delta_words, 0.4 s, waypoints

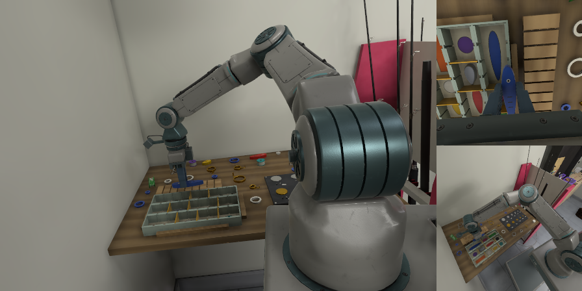R -165 416 807, 1 100 0, -3 0 100, 22. Base. Camera 485, -4 35 93, 99 12 0

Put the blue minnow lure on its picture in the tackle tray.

R left 54 down 14 near 25 tipaway 0 close 3 B500500500
